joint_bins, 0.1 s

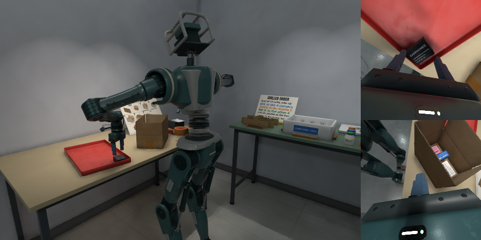R joints 69 88 -84 125 120 -56 -88, 325 -233 230, 0 67 -74, 94 25 23, 0. L joints 48 68 -79 119 -118 74 79, 335 292 74, 0 1 -100, 43 -90 -1, 74. Torso joints 467. Base. Camera -720 956 552, 63 -74 -24, -76 -65 0

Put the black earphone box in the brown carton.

128 128 128 128 128 128 128 0 128 127 126 126 128 126 103 170 128 128 128 128
